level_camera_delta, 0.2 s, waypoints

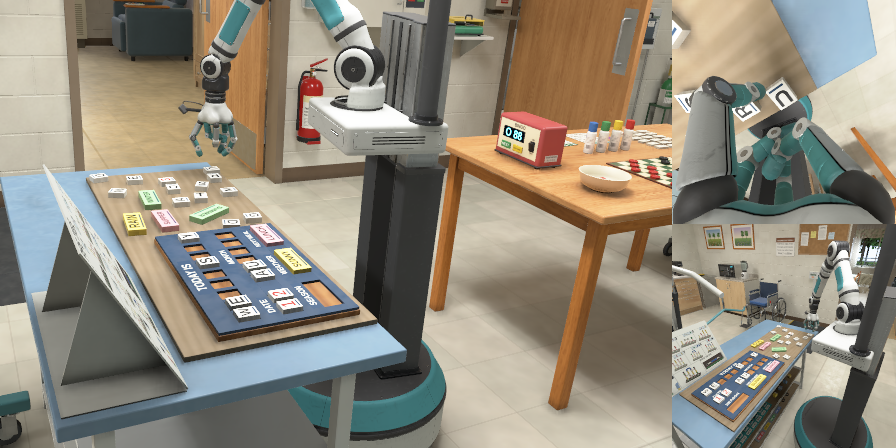R -318 601 2033, 1 100 0, 87 -1 50, 51, tips 0 -47 147, -20 7 93, 15 21 147, -16 22 147, 13 4 122. Base. Camera 684, 3 37 93, 100 -7 0

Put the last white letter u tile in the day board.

R500519502t500500500i500500500m500500500r500500500l501501499
